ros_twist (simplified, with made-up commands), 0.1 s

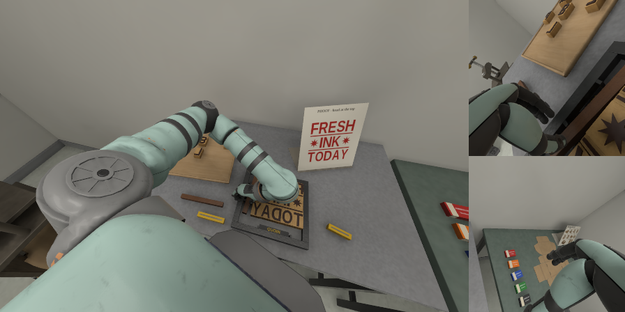R 398 -305 1459, 0 0 -100, 77 -64 0, 81, tips 13 -10 103, 18 89 104, 3 90 105. L 275 154 927, -5 -1 -100, 24 -97 0, 27, tips 13 -19 105, 17 -58 105, 4 -59 105. Base. Head 35 50. Camera 73 44 1472, 49 37 -79, 58 -81 -2

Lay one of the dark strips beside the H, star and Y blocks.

right_twist: {linear: {x: 0.000, y: 0.000, z: 0.000}, angular: {x: 0.00, y: 0.00, z: 0.00}}
right_gripper: {position: 0.081}
right_thumb: {thumb_x: 0.000, thumb_y: 0.000, thumb_z: 0.000}
right_index: {index_x: 0.000, index_y: 0.000, index_z: 0.000}
right_middle: {middle_x: 0.000, middle_y: 0.000, middle_z: 0.000}
left_twist: {linear: {x: 0.019, y: -0.005, z: 0.004}, angular: {x: -0.07, y: -0.05, z: 0.04}}
left_gripper: {position: 0.029}
left_thumb: {thumb_x: 0.001, thumb_y: 0.024, thumb_z: 0.000}
left_index: {index_x: 0.000, index_y: -0.033, index_z: 0.000}
left_middle: {middle_x: 0.000, middle_y: -0.030, middle_z: 0.000}
cmd_vel: {linear: {x: 0.000, y: 0.000}, angular: {z: 0.00}}
head: {pan: 0.00, tilt: 0.00}
